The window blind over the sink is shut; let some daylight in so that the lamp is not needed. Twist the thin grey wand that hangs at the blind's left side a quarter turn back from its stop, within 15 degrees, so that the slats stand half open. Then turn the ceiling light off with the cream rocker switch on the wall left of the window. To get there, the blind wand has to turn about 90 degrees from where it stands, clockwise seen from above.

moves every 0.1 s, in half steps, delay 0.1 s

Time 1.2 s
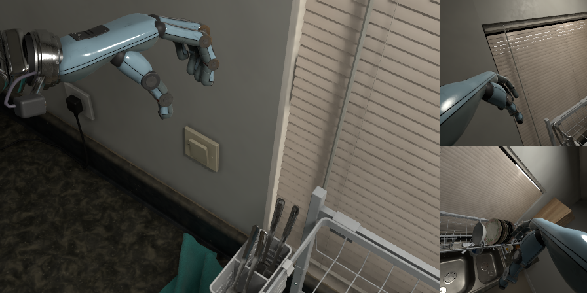C548 R503598262500600500599500516108t516523626i525655627m507655627r489656622l472656603e443612216 L490625384556582490434537435044t516443628i525383627m506383627r489382622l472380606e389659363

L545520517482468464500t500495500i500506499m500504499
L545518517482468464500t500498500i500501500m500501500
L548520518484470465500t500492500i500503500m500502500
L548520518484470465500t500497499i500498500m500500501
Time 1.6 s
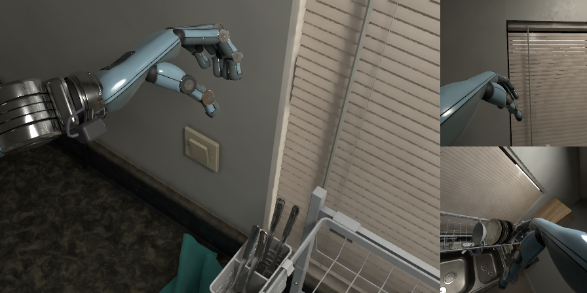C548 R503598261500600500599500516108t516523626i525655627m507655627r489656622l472656603e443612216 L501629389577564497462542417036t516438628i525387627m506385627r489385622l472382606e389660364

L548518520484468464500t500498500i500501500m500502500
L548518520482468464500t500501499i500498500m500499500
L550518519483468466500
L553518520484468465500m500499500
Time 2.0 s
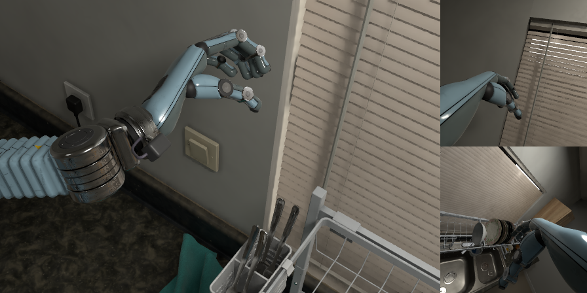C548 R503598262500600500599500516108t516523626i525655627m507655627r489656622l472656603e443612216 L513632394590542510493536407035t516436627i525386627m506385627r489385622l472382606e399654363

L555520524484468464500
L555520526484466464500t500501500
L557518525484466465500e605476466
L560516526483468466500e612484456
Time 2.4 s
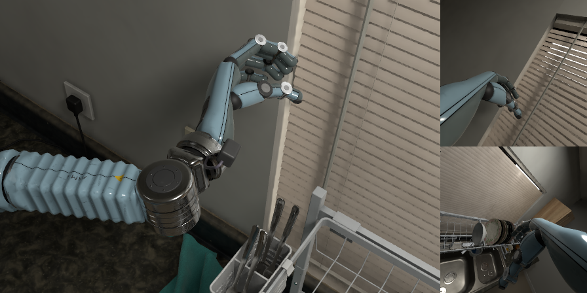C548 R504598262500600500599500516108t516523626i525655627m507655627r489656622l472656603e443612216 L525636401594519529524522406034t516436627i525385627m506385627r489385622l472382606e420649357

L555514526483470468500e609502455
L547512523487474471500e602518459
L537510519489478476500e585526464
L528508514491484484500e568526470
